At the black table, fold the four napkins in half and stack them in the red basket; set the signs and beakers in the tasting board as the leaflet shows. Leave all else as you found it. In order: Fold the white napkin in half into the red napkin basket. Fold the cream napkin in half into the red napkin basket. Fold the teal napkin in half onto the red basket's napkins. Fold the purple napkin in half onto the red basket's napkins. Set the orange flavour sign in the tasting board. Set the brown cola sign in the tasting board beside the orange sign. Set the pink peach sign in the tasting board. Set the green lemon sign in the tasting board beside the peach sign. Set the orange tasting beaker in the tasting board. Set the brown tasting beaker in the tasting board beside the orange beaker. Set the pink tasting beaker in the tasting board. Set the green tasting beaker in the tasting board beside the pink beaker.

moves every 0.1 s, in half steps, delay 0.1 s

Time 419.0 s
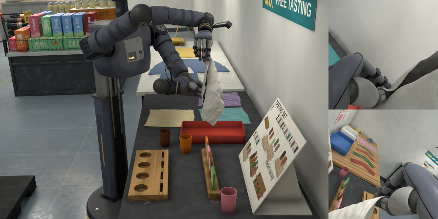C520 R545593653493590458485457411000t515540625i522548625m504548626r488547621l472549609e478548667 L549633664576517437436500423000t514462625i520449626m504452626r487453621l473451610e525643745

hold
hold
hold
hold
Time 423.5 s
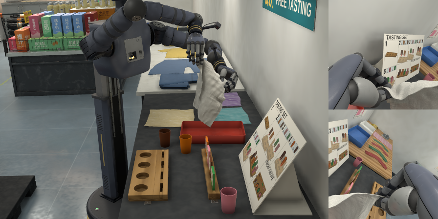C520 R538599663499595469497469405000t515540625i522549625m504549626r488547621l472549609e472541664 L567629670464551422410502543000t515463625i520451625m504453625r487453621l473451609e567610798

R493510508 L509492498517526492500
R492512506503498500500 L509492498517526489500
R492512506504496502500 L509492498517526489500e508434481
R495512506506496501500 L509492498515528491500
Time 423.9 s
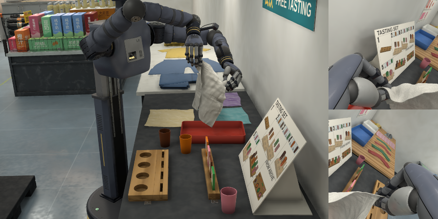C520 R537602665500596471499471404000t515540625i522549625m504549627r488547621l472549609e471542663 L569628670454562436420502560000t515463626i520451625m504453625r487453621l473451609e571596796

R495510506504496499500 L508492497515528491500
R492512506 L505492496517528489500
R493512508503498500500 L503490498514528489500
R493514508506496501500e498498497 L504490499513528487500
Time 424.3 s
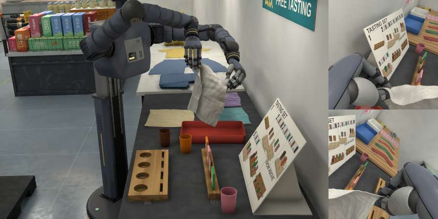C520 R536604667501597474502474403000t515540625i522549625m504549627r488547621l472549609e470543661 L571627670448572454434499575000t514463625i520451625m504453625r487453621l473451609e571589791

R493514508 L506492498513528487500
R492514506503496500500 L505492496510528487500
R493514508504496499500 L505492496509528485500
R493514508506496501500 L505492496505528484500
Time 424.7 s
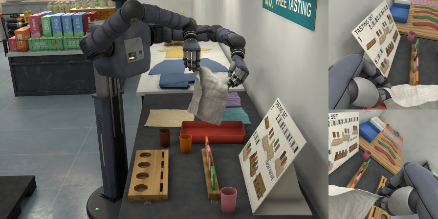C520 R534607668501597477505477403000t514540625i522549625m504549627r488547621l472549609e470543660 L572625670447580472450497587000t514463626i520451625m504454625r487453621l473451609e571589784

R493516508506496501500 L503490498502526483500
R493516508503496500500 L504492499499526483500
R495514509503496500500 L504492499497526482500
R496514508504496502500 L503494500495526481500e499492488
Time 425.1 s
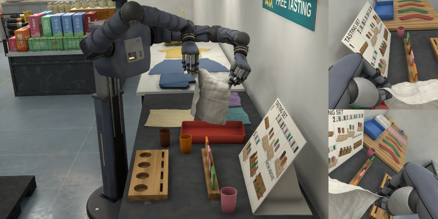C520 R533611670502598480508480402000t514540625i522549625m504549627r488547621l472549609e469544659 L573624670453587484469501595000t514463625i520451625m504454625r487453621l473451609e570589778

R495514506504496502500 L502494499495524481500
R495512506503496500500 L502492499494524479500
R496512505503496500500 L502492499494524479500
R496512505504496502500 L500494500496524478500
